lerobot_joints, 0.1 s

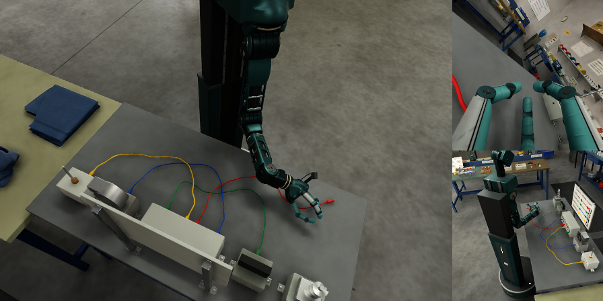R joints 20 -1 96 64 -70 2, 572 -12 64, 98 11 -16, 16 -90 39, 24, tips 0 -20 153, 17 10 152, -18 10 152. Torso joints 696. Base. Camera 689 -523 1032, -45 31 -83, 51 86 5
{"j1.pos": 20.1, "j2.pos": -0.6, "j3.pos": 95.9, "j4.pos": 64.4, "j5.pos": -69.9, "j6.pos": 2.1, "grip.pos": 16, "thumb_x.pos": 0.0, "thumb_y.pos": -20.4, "thumb_z.pos": 152.5, "index_x.pos": 17.5, "index_y.pos": 10.1, "index_z.pos": 152.0, "middle_x.pos": -18.1, "middle_y.pos": 10.4, "middle_z.pos": 152.4, "t1.pos": 695.6, "forward.pos": 0.0, "left.pos": 0.0, "turn_left.pos": 0.0}

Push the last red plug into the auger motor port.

{"j1.pos": 20.0, "j2.pos": 1.5, "j3.pos": 97.6, "j4.pos": 59.7, "j5.pos": -80.9, "j6.pos": 4.5, "grip.pos": 17, "thumb_x.pos": 0.0, "thumb_y.pos": -20.1, "thumb_z.pos": 151.7, "index_x.pos": 17.6, "index_y.pos": 10.0, "index_z.pos": 152.0, "middle_x.pos": -18.2, "middle_y.pos": 10.4, "middle_z.pos": 152.3, "t1.pos": 695.6, "forward.pos": 0.0, "left.pos": 0.0, "turn_left.pos": 0.0}
